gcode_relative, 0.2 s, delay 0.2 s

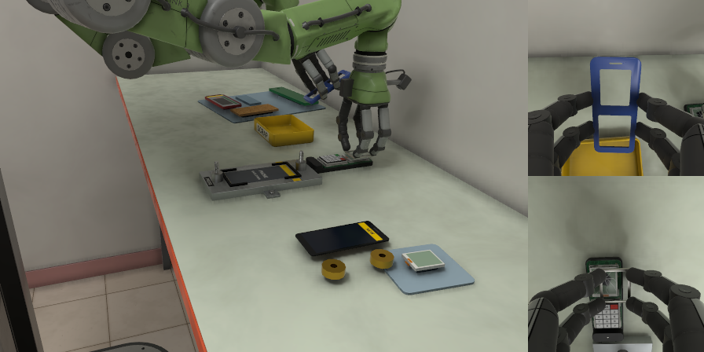R 594 -61 41, 0 0 -100, 1 -100 0, 20, tips 18 -18 146, 18 19 147, -18 19 147, -18 -20 147. L 606 128 115, 52 -7 -85, -7 -100 3, 41, tips 19 27 146, 18 -30 146, -18 -30 146, -18 27 146. Base. Camera 126 -784 353, 32 85 -41, 94 -34 1

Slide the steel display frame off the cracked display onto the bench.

T1 G91 G1 X0.1 Y-16.8 Z-9.7 A0.0 B0.0 C0.0 S5.3
T2 G91 G1 X0.0 Y-0.4 Z0.1 A0.0 B0.0 C0.0 S26.0
